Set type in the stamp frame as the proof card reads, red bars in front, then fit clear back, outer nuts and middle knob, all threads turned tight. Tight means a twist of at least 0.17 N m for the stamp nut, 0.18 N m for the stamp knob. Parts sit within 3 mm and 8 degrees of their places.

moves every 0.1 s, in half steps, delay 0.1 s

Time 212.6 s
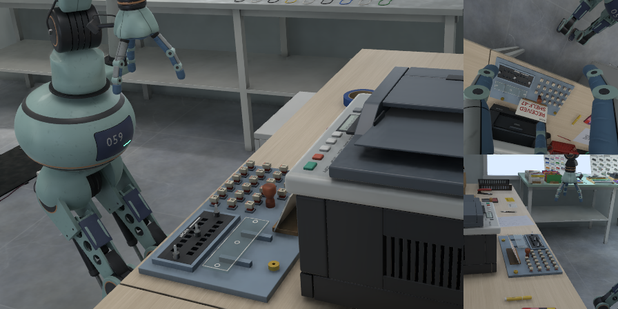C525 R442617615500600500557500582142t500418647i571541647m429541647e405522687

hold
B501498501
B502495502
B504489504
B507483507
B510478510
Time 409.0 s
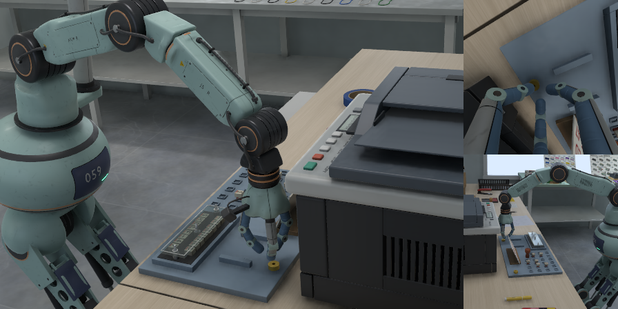C525 R502689547499600502482498598026t500478646i518510646m482510645e446585597

hold
hold
R500500500
hold
hold
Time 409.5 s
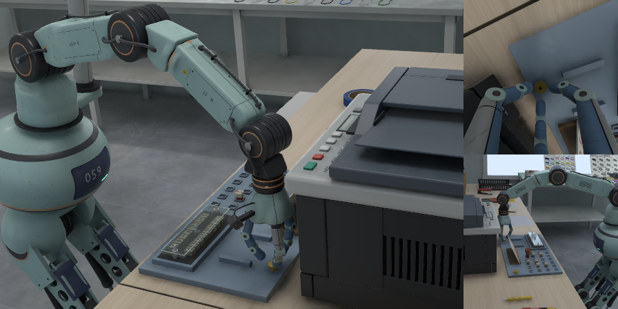C525 R504691545499600501478499598031t500476647i520512647m480512646e446588596

R500512500
R500522500
R500524500500498500500
R500518500
R500510500
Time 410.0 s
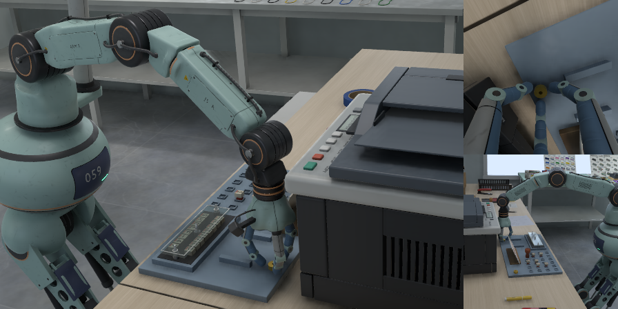C525 R503695546499600501478499597031t500476647i520512647m479512646e447591596

hold
R500502500
Rt500499500
Rt500505500i496497500m504498500
hold
Ri495497500
Rt500506500i495497500m504498500
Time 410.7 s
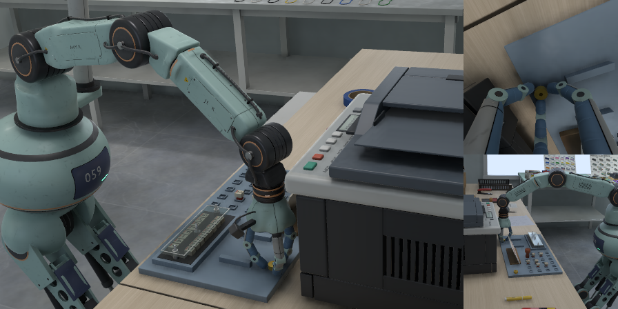C525 R504696545500600501478499597025t500479647i517510647m482510646e447592596

Ri495497500
Rt500506499i495497499m504498500
Rt500503498i497498498m502499499
Rt500506497i493496496m506496497
Rt500509496i489494494m510494495
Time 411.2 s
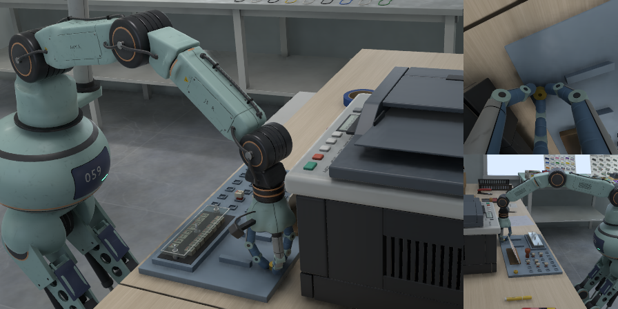C525 R504696545500600501478499597019t500482647i514508647m484509647e447591596

hold
hold
Rm509495495
hold
hold
R495490502
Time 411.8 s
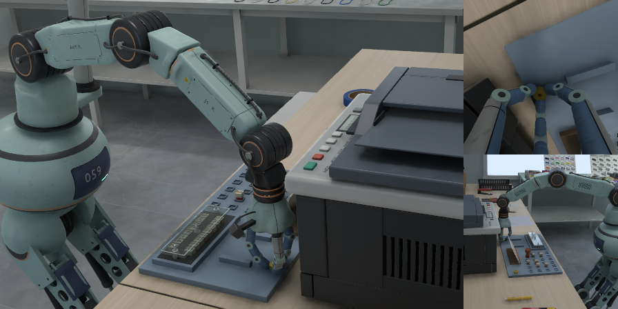C525 R504696545500600501478499597017t500483647i513508647m485508646e447592596

R486476504
R464472507
R438474516
R417476522500498500500
R403478526500496500500
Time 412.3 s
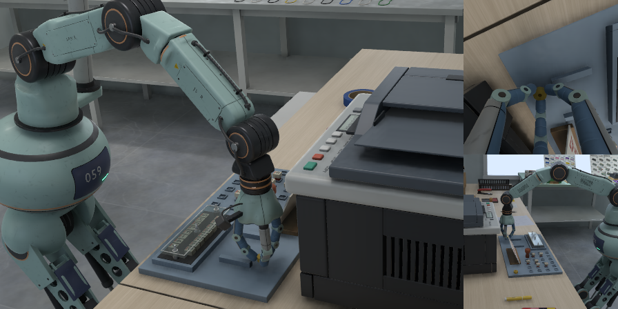C525 R496691547500600501478499597017t500483647i513508647m485509646e443580597

R398480525
R398478525501496503500
R399480524
R405482522501498503500
R419486521501498503500
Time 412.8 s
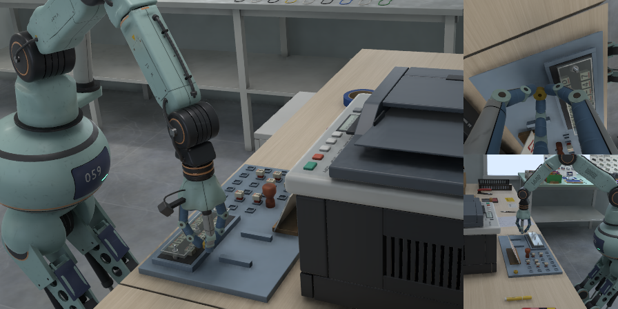C525 R469685554500600500475500597017t500483647i513508647m485509646e431559600

R440492517
R466502508502498501500
R485508503
hold
hold
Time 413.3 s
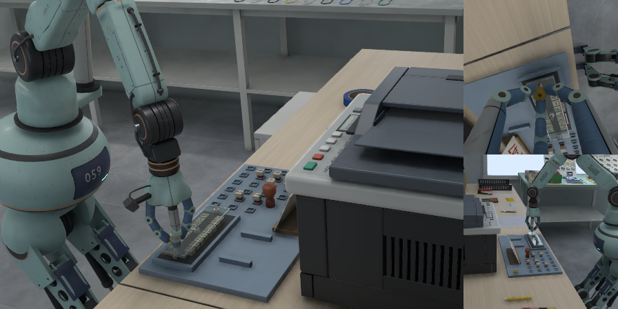C525 R454684557499600501473499596017t500483647i513508647m485509646e425552601

R500500500
hold
hold
R498502499498500499500
hold
R498502499498500499500
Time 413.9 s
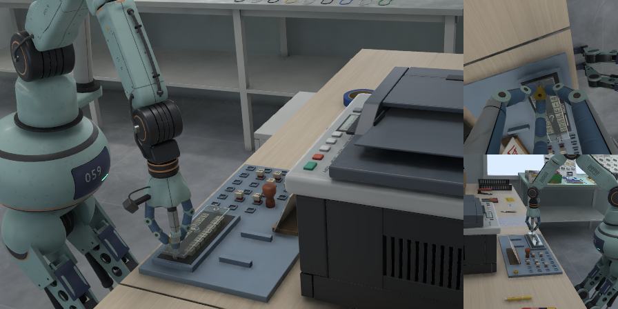C525 R454684557499600500473500596017t500483647i513508647m485509646e425552601

R498502499
R498504499
R500508500i491494495
R500510500
R500512500
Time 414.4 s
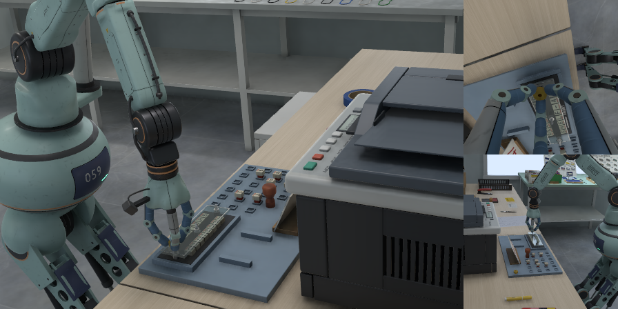C525 R454686557500600500473500596017t500483647i513508647m485509646e425553600

R500508500
R500504500
hold
hold
R500500500500512500500
R500500500500534500500
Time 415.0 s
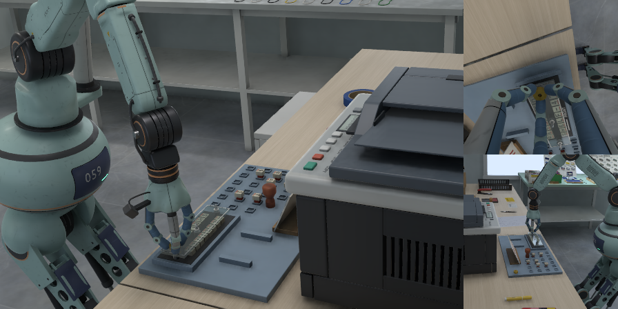C525 R454687557500600500473500596017t500483647i513508646m485509646e426554600

R501500498500562500500
R501500498500590500500
R501500498499606502500
R501500498499612502500
R501500498500610500500
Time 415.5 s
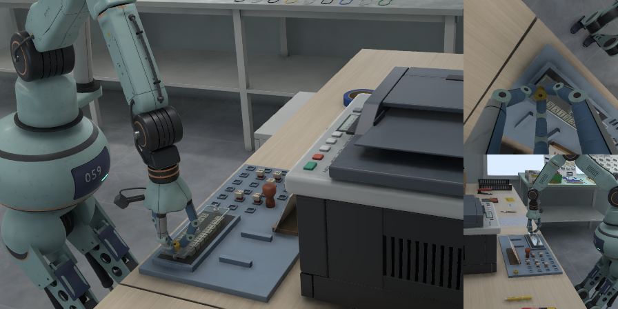C525 R454687557499600500538500593017t500484647i514508647m486510646e426554600

R501500498500612500500t500506497i490495495m507492495
R501500498499614502500
R498500499499614502500
R498500499497614501500t500508496i488494494m508492495
R498500499497612501500t500509496i486493493m509491494
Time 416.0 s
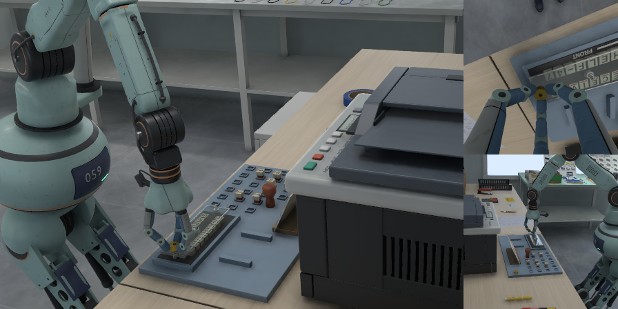C525 R454687557499600501599501513017t500484646i515508647m486510646e426554599

R498500499497612501500t500510496m510490494
R498500499498612499500i485492493
R498500499498614499500i485492492
R498500499499612502500i487493493
R498500499499610502500t500509496i488494494m508492495
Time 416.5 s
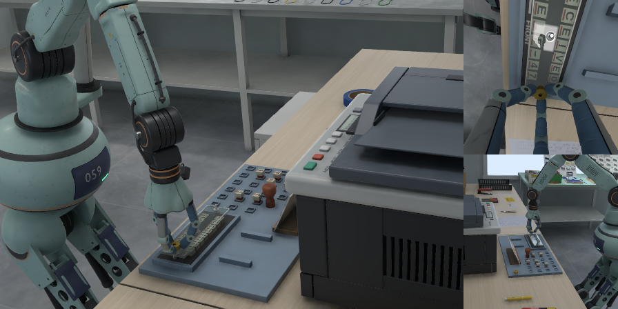C525 R454687557499600500559501419017t500484647i514508647m486509646e426554599

R498500499497612501500t500508496i489495495m507492496
R497500501497612501500
R497500501497612501500t500508496i490496495m506493496
R497500501498612499500
R499500502500614500500i489495495m507493496
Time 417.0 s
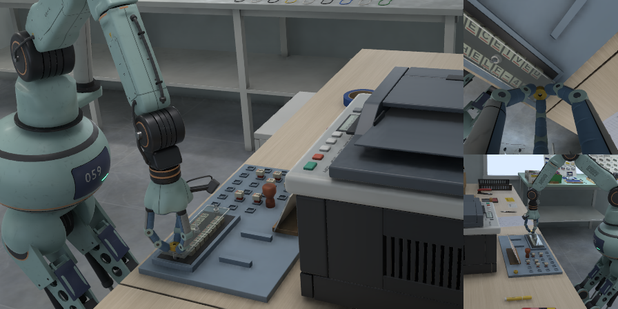C525 R454687557498600500459500409017t500483647i514508647m486509646e426555599

R499500502499614502500t500509496i488494494m509492495
R499500502499612502500t500510496
R499500502497610501500m510492494
R500500500497612501500
R500500500497614501500
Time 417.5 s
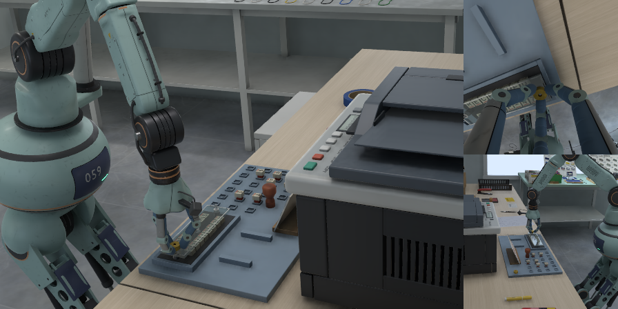C525 R454687557499600501400499491017t500483647i513508647m486509646e426555599

R500500500499614502500t500509496i489494494m509492495
R500500500499586502500
R500500500500540500500t500508496i490494495m508492495
R500500500500510500500
hold
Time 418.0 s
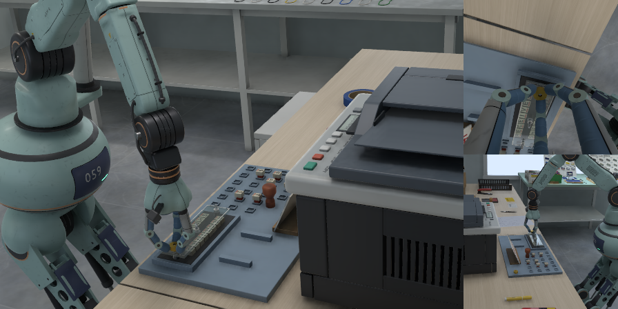C525 R454687557499600501426498567017t500483647i513508646m485509646e426555599

hold
R500500500500496500500t500504499i495497498m505496498
R500498500500492500500t500500501i499500500m501500500
R501498498500482500500t500498500i502501500m498501500
R501498498500468500500t500496499i504502499m496502499
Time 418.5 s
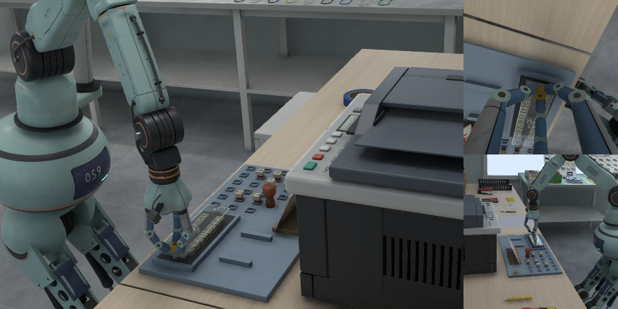C525 R454687557499600501424498565019t500482647i514508647m485509647e426554599

R502500501500436500500t500494499i506503499m495503499
R501500503501404498500t500496500m496503500
R500500500503388499500m498501500
R498500499502386501500
R500500500502388501500
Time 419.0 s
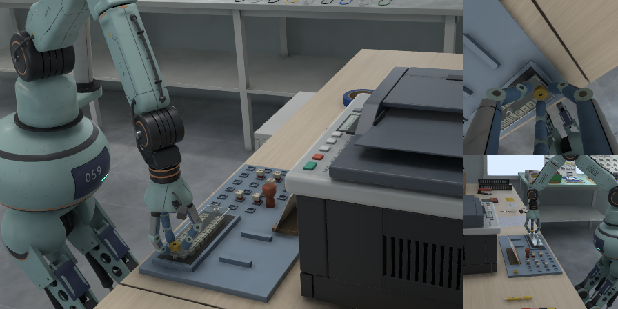C525 R454687557499600500400499502031t500477647i520512646m479512646e426554599

R502500501503386499500m500500501
R500500500503384499500
R498500499503388499500
R500500500503386499500
R500500500503386499500
